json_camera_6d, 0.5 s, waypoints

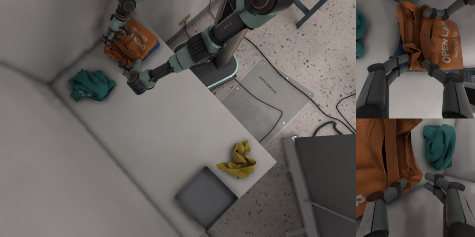R -335 -385 1265, -46 56 69, -50 48 -72, 36, tips 0 -27 145, 12 26 146, -12 26 146. L -233 -271 1265, -26 -53 81, 64 -72 -27, 28, tips 0 23 144, 12 -23 146, -12 -22 146. Base. Camera 1322, 0 -10 -99
{"right": {"position": [-0.335, -0.385, 1.265], "rotation": [0.733, 0.677, -0.062, -0.501, 0.476, -0.723], "gripper": 0.036, "thumb": [0.000, -0.027, 0.145], "index": [0.012, 0.026, 0.146], "middle": [-0.012, 0.026, 0.146]}, "left": {"position": [-0.233, -0.271, 1.265], "rotation": [-0.724, -0.450, -0.523, 0.641, -0.720, -0.266], "gripper": 0.028, "thumb": [0.000, 0.023, 0.144], "index": [0.012, -0.023, 0.146], "middle": [-0.012, -0.022, 0.146]}, "base": [0.000, 0.000, 0.000]}

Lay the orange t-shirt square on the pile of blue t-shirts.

{"right": {"position": [-0.336, -0.382, 1.262], "rotation": [0.733, 0.678, -0.063, -0.502, 0.475, -0.723], "gripper": 0.036, "thumb": [0.000, -0.027, 0.145], "index": [0.012, 0.026, 0.146], "middle": [-0.012, 0.027, 0.147]}, "left": {"position": [-0.236, -0.267, 1.266], "rotation": [-0.723, -0.450, -0.523, 0.641, -0.720, -0.266], "gripper": 0.025, "thumb": [0.000, 0.022, 0.145], "index": [0.012, -0.020, 0.146], "middle": [-0.012, -0.020, 0.146]}, "base": [0.000, 0.000, 0.000]}
